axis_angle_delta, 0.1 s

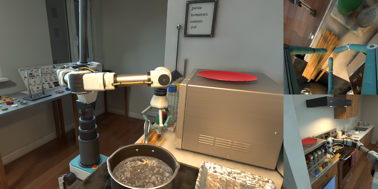R 676 -247 943, -3 -5 -100, 100 0 -3, 26, tips 0 -19 167, 17 9 168, -17 10 167. Base. Camera 949 -994 1384, -41 86 -29, 90 44 2

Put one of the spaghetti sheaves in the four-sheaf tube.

position: 0.5 0.2 -0.9; rotation: 0.60 -0.58 -0.56 1.8; gripper: 2.5; thumb: 0.0 0.0 0.0; index: -0.1 0.0 0.0; middle: 0.0 -0.1 0.0
base: 0.0 0.0 0.0
